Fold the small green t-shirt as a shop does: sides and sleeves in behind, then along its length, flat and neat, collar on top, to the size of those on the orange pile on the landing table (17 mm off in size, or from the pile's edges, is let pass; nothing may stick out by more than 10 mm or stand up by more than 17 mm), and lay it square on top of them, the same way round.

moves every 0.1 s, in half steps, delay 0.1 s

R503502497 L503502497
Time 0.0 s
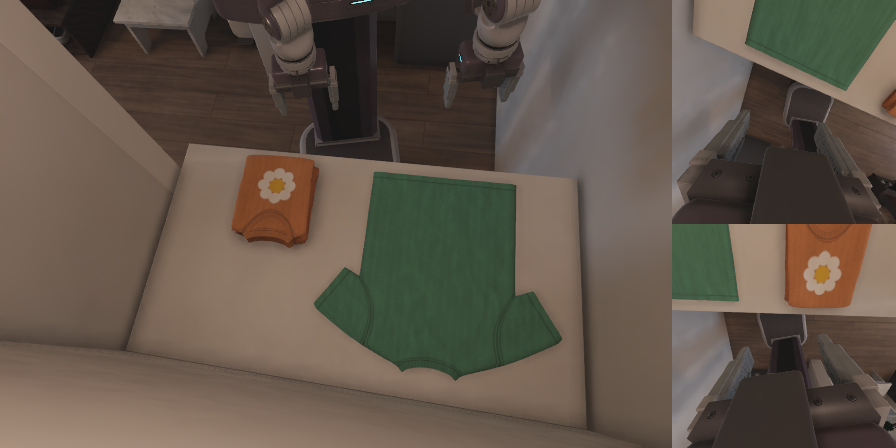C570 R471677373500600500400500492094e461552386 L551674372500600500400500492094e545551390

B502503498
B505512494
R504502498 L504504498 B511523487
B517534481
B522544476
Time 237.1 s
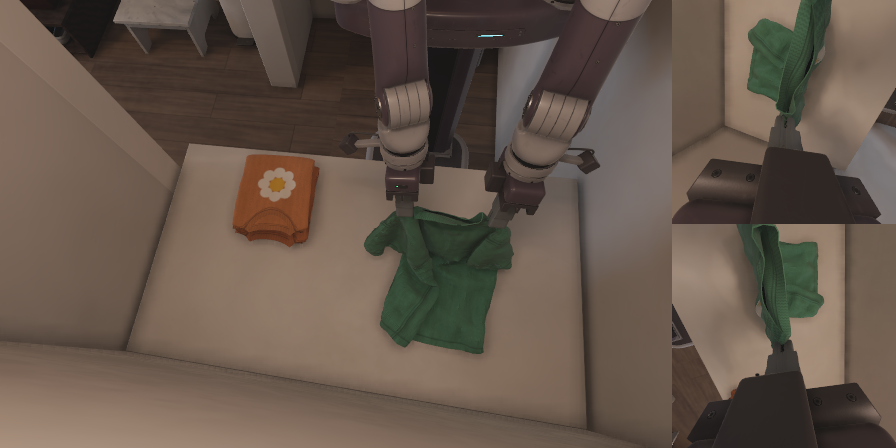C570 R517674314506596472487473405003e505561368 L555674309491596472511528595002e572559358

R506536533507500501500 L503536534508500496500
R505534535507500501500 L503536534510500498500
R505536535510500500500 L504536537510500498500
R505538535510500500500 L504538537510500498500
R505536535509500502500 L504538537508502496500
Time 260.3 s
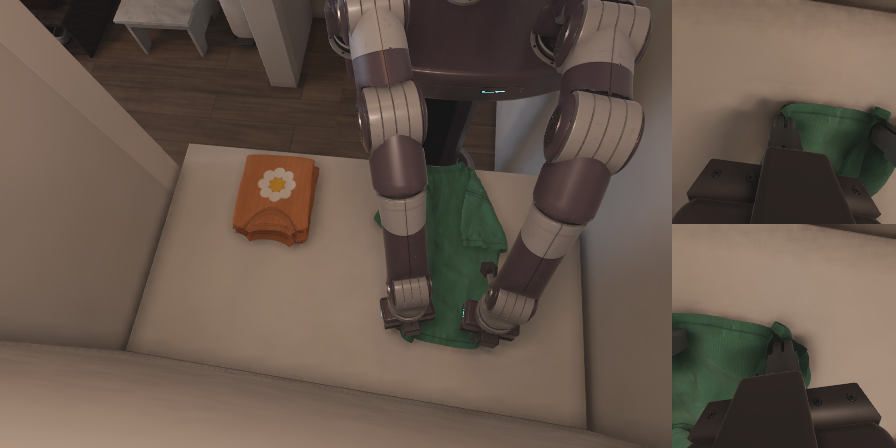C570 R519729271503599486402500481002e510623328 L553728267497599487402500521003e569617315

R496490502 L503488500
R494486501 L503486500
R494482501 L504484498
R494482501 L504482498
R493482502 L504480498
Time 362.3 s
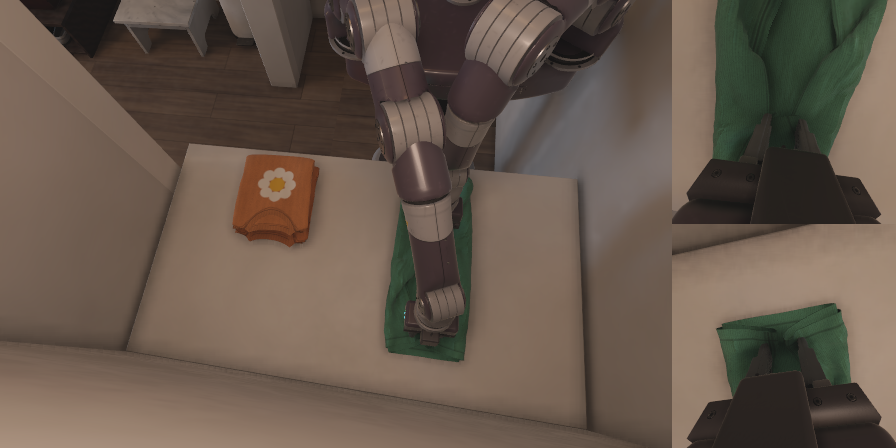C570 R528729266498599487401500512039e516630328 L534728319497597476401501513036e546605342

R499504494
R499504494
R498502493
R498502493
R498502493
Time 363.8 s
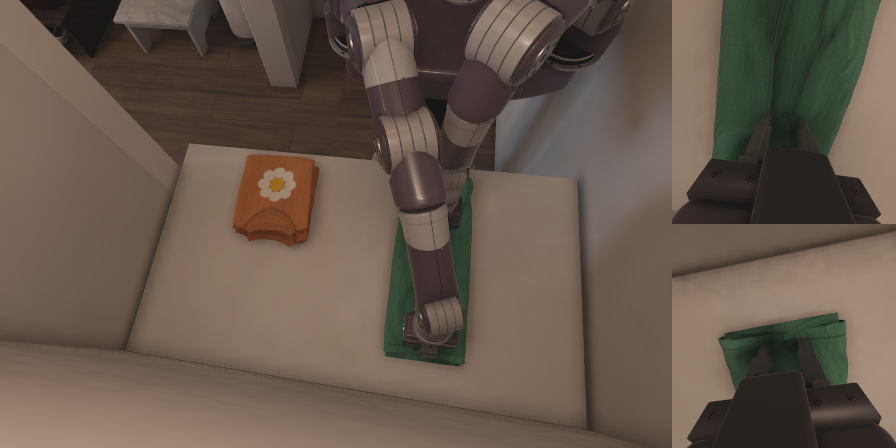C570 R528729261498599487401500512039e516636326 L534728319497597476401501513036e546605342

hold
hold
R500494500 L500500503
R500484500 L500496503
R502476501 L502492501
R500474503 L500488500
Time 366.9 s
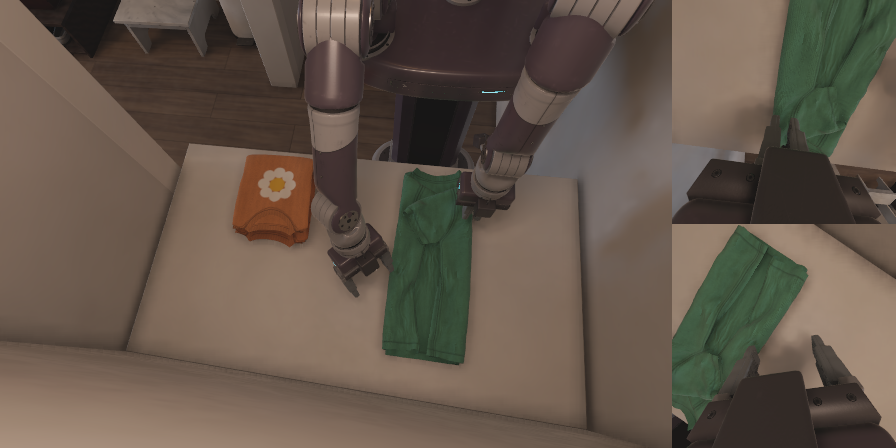C570 R501710292524593472421502439079e493601349 L554708326498600498401498513011e562583339

R486500533492480494500 L519498508509500495500
R485502531491480495500 L519498508508500494500
R486502533491480495505 L518496510508500494497
R489502532492482494500 L516496508509500495500
R490502531492482494500 L515498507508500496500
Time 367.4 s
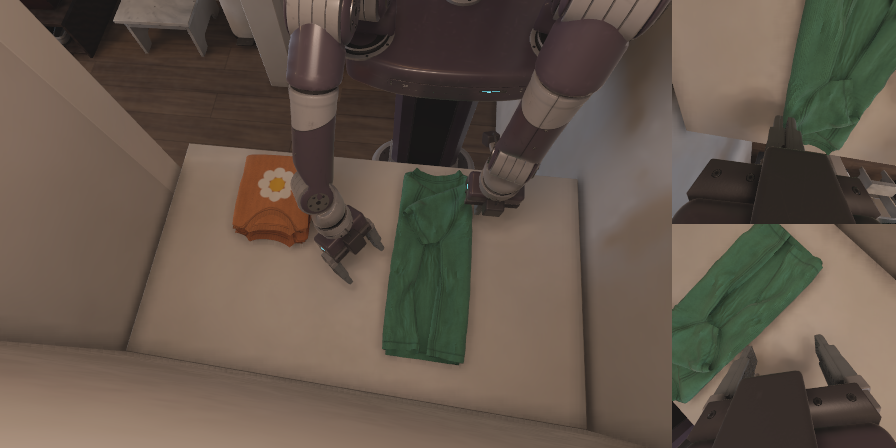C570 R497710301536588469434500425084e487604359 L559707329503600507401502513005e564582336

R492502529492482494500e481502510 L515498507507500495500e504502498
R493504531494482492503e479498501 L512498507507500495497
R493506531495484491500e480506502 L511500506505500497500
R493510531495484491500e480510502 L511500506505500497500
R494510529496486492500e480512499 L511500506505500497500
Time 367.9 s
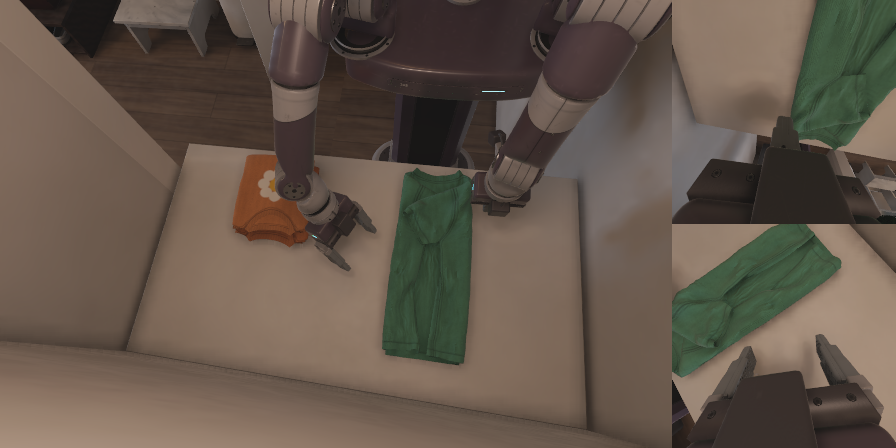C570 R495710308546584470446500416087e483604361 L562706330506599513401505513000e565582335

R496510527496486492500e480510496 L509500505504500498500
R496514527496486492500e481514498
R497512526496486492503e480514499
R498512524495488493500
R498512524497488495500
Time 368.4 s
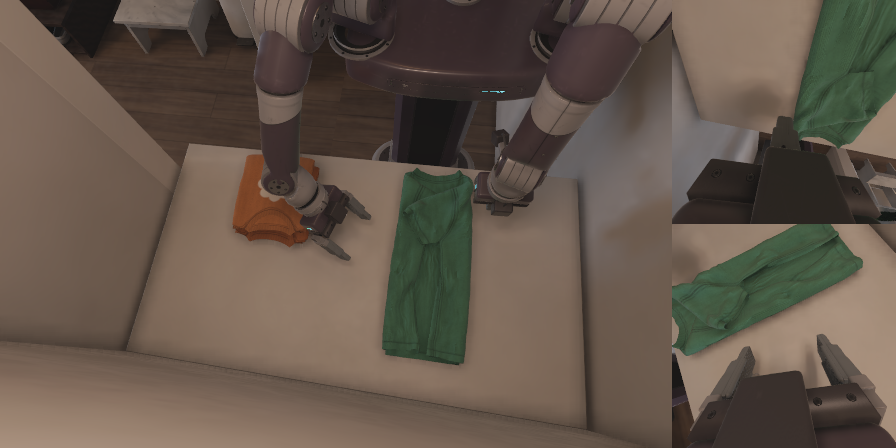C570 R494713315557578473458500409090e476608361 L563706331507599515401505513000e566582335

R498514522498490493500
R498512519497490495500
R498510519497490495500e487510497
R499508517498492496500e488508495
R501506511e494506498
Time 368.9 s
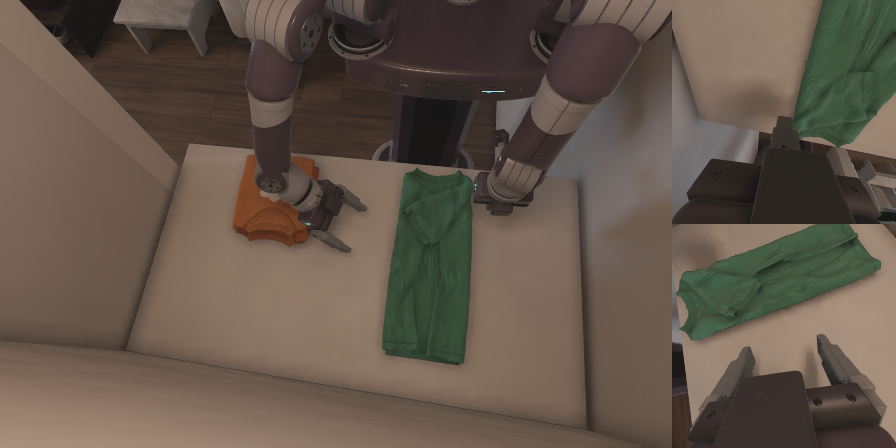C570 R493716320563575477466499406090e473611361 L563706331507599515401505513000e566582335

Re498502499
hold
hold
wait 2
L503500500
hold
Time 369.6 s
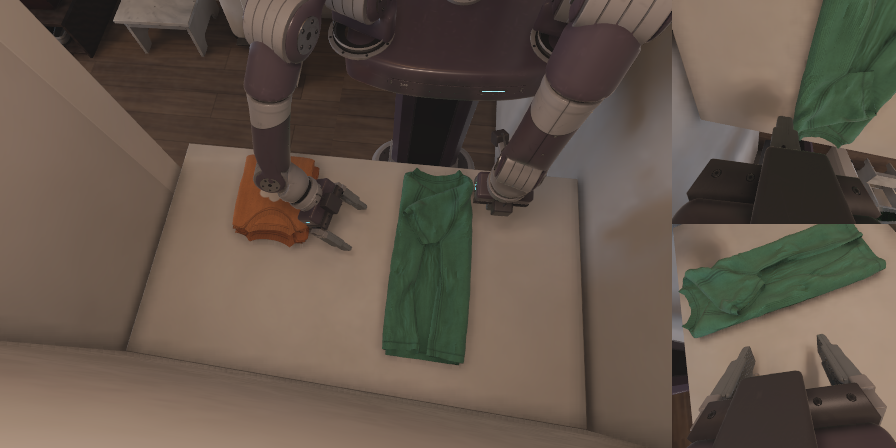C570 R493716321563574477467499406090e472612360 L563706331508599515401506513000e566582335

L503500500
hold
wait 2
L498504509
L495508519502500501500
L494510526
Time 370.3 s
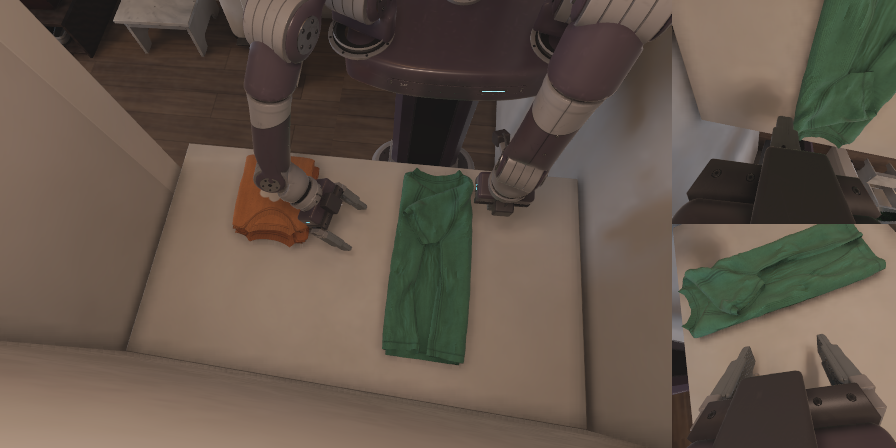C570 R493716321563574477467499406090e472612360 L564706331507599515401506513000e566582335

L493512528500500503500
L492516529502500504500
L492520532502500504500
L492522532502500504500
L492524532502500504500
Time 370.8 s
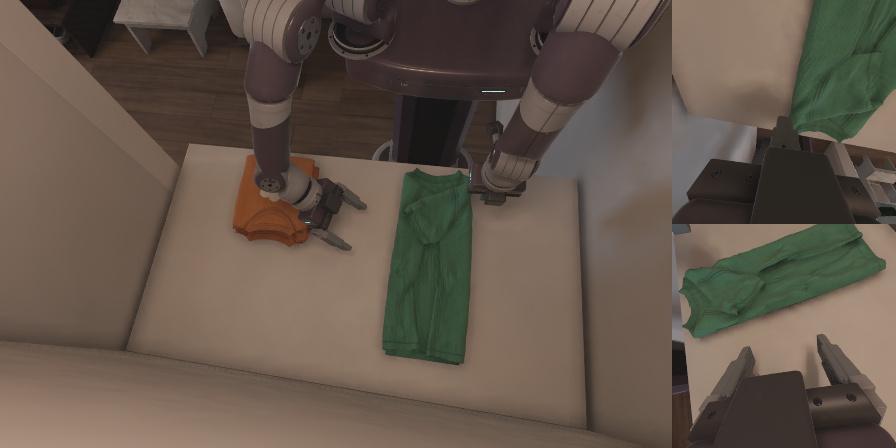C570 R493716321563574477467499406090e472612360 L562710338505599516401503513000e562584335

L493526528502498504500
L494526526
L495530525500500503500
L495532522
L496532517
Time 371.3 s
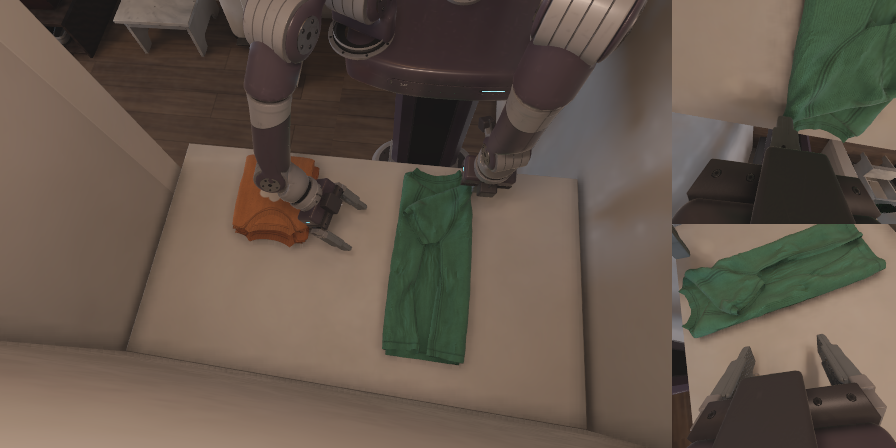C570 R493716321563574477467499406090e472612360 L560717346503598517401501513000e560591337

L498532512
L501532506
L500530503
L502526501
L502520501
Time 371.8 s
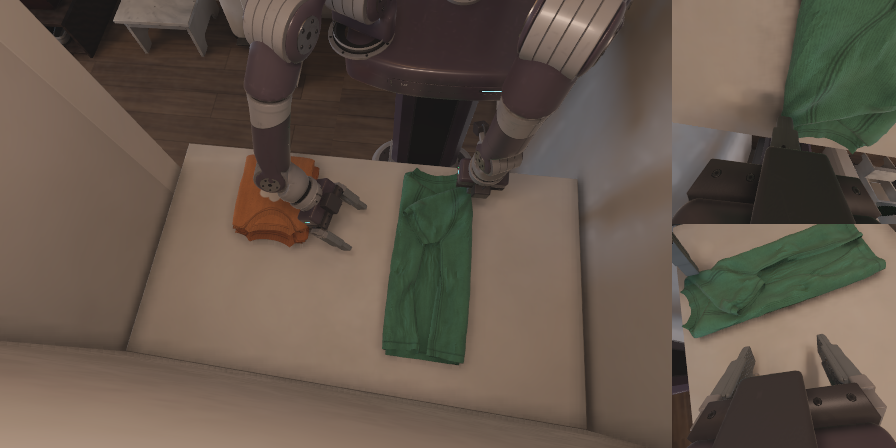C570 R493716321563574477467499406090e472612361 L559726348503598518401500513000e559601339

L502512501
hold
L500502500
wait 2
L500504500
L500508500
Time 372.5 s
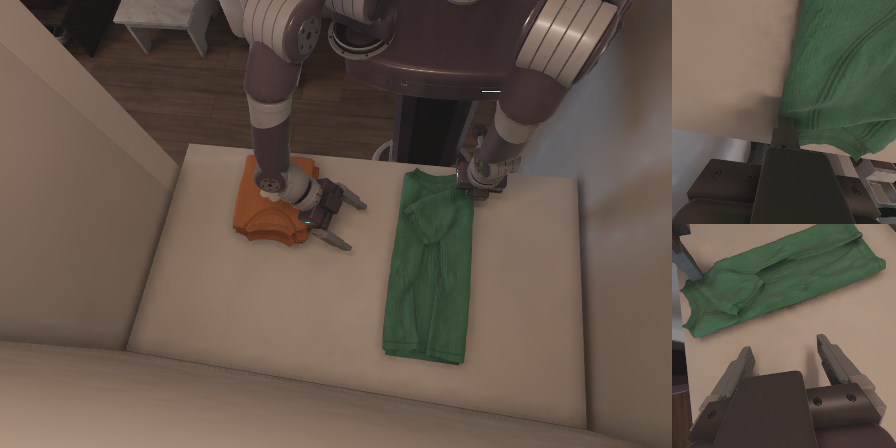C570 R493716321563574477467499406090e472612360 L559728348503598518401500513000e559602339

L502512501
L502512501
L502510501
hold
hold
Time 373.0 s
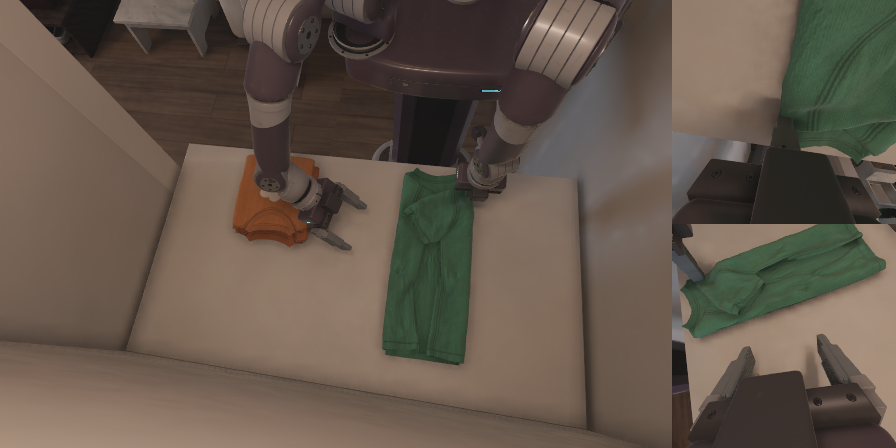C570 R493716321563574477467499406090e472612360 L559729348502598517401500513000e559603339

hold
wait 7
L500494500
L500486500
L502478501
L502472501
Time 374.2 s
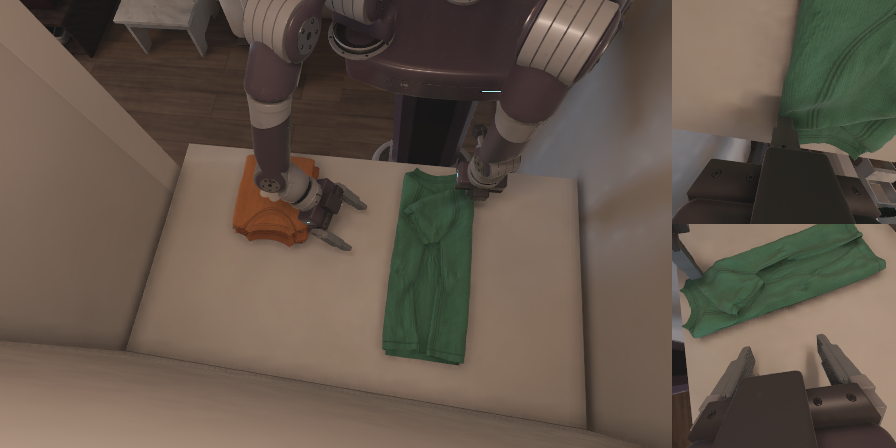C570 R493716321563574477467499406090e472612361 L559727348502598517401500513000e559602339

L500470500
L500476497
L499482492499500502500
L500488484497498500500
L499490473497500500500
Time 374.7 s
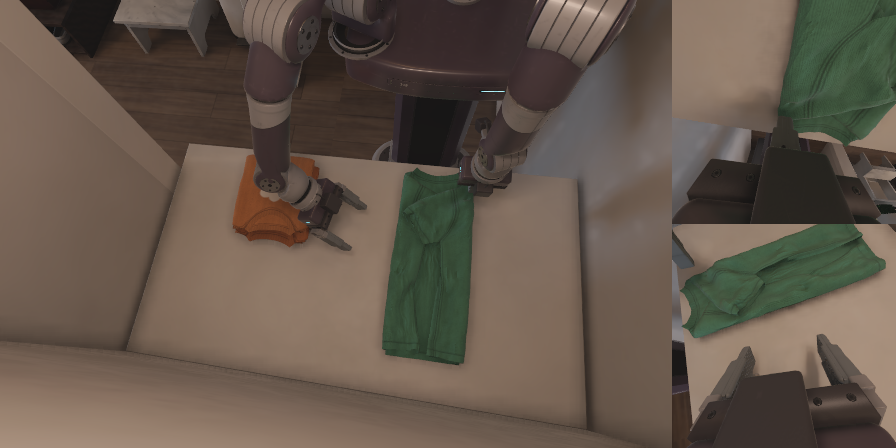C570 R493716321563574477467499406090e472612361 L559719346502599517401500513000e560594339

L496492461494500501500
L495494452
L494494444496500499500
L494496441494500501500
L494498441494500501500
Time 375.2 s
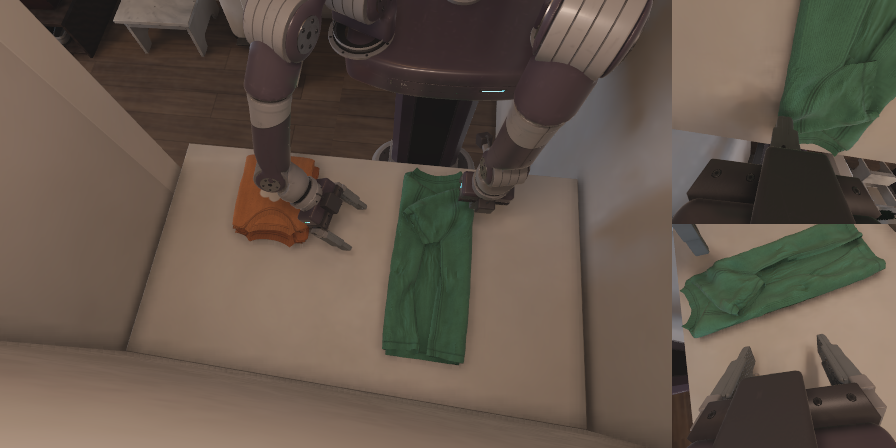C570 R493716321563574477467499406090e472612361 L558717334502599513401500513000e560591332

L493500442494500501500
L494502444494500501500
L494506444494500501500
L494508444494500501500
L495510447494500501500
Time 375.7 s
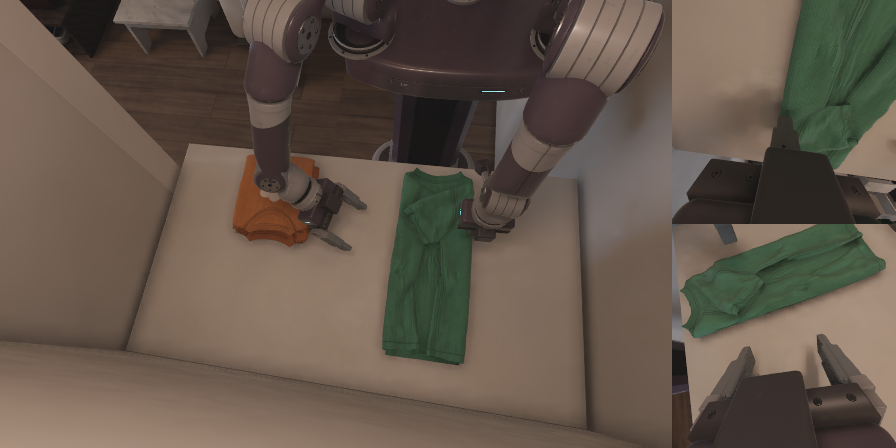C570 R493716321563574477467499406090e472612361 L556718319501600509401500512000e562593328

L495512452494500501500
L496516461494500501500
L495518468494500501500
L498518477494500501500
L499520486
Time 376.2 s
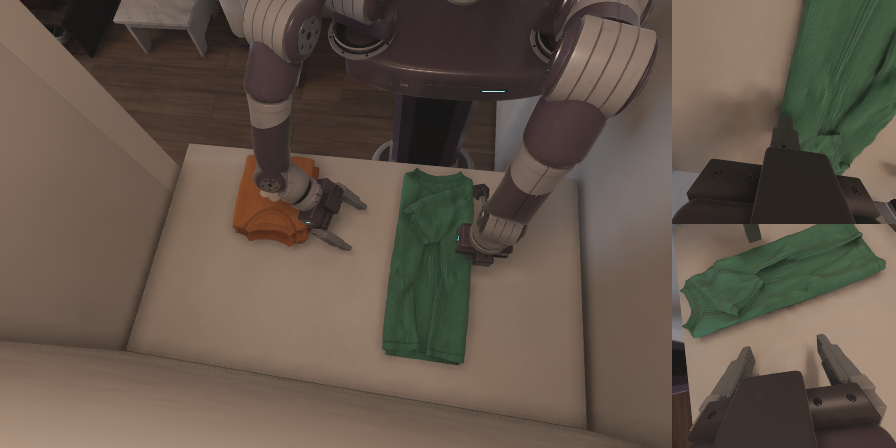C570 R493716321563574477467499406090e472612361 L554721307501600505401500512000e563598324

L499524492
L501528496
L500528497
L500526500
L500516500
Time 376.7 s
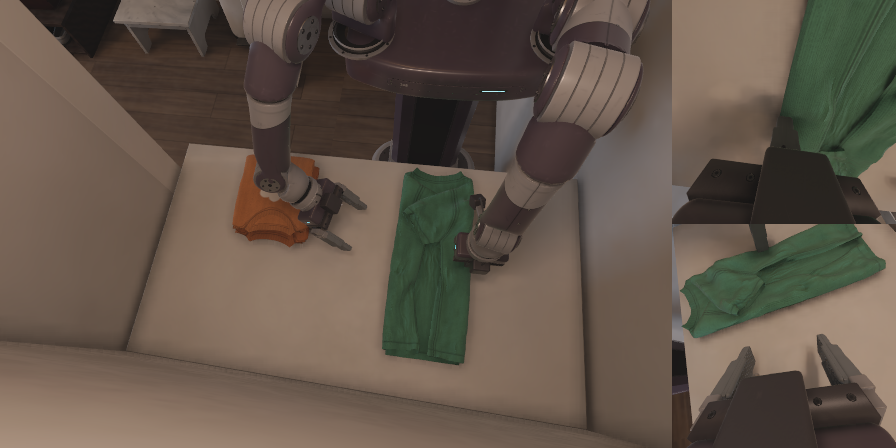C570 R493716321563574477467499406090e472612361 L554728305501600504401500512000e563604321

hold
L502502501
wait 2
L500506503
L500508503
L502510501
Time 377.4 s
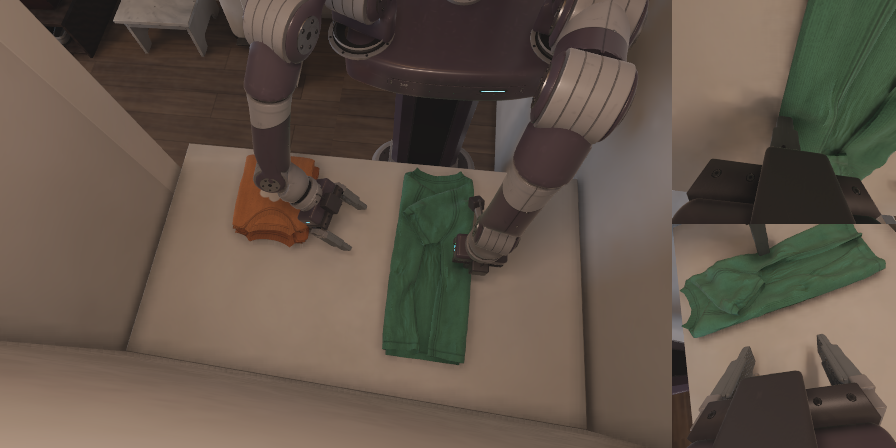C570 R493716321563574477467499406090e472612360 L554729305500600504401500512000e562606321

L502510501
L500510503
L502512501
L502512501500500500500
hold
hold
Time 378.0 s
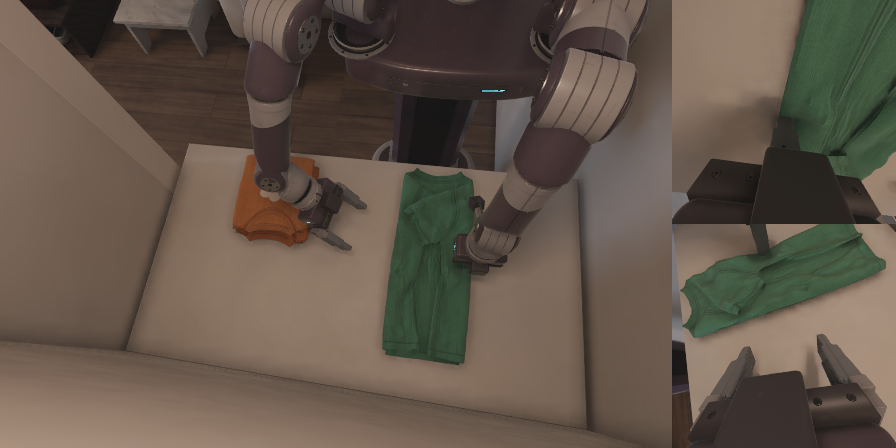C570 R493716321563574477467499406090e472612360 L554729305500600504401500513000e562606321

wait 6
L502494501
L502486501
L502478501
L503470500
L503464497
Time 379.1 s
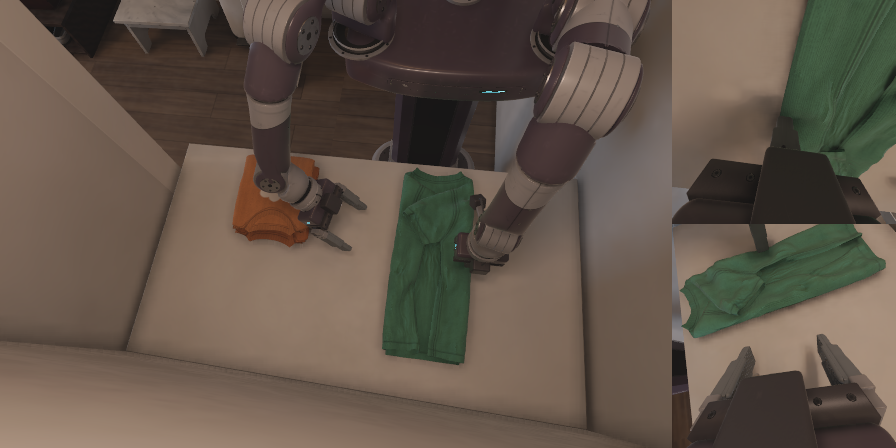C570 R493716321563574477467499406090e472612361 L554727305500600504401500512000e563603322

L505466494
L507470485
L508474478
L506480477
L506484479498500499500
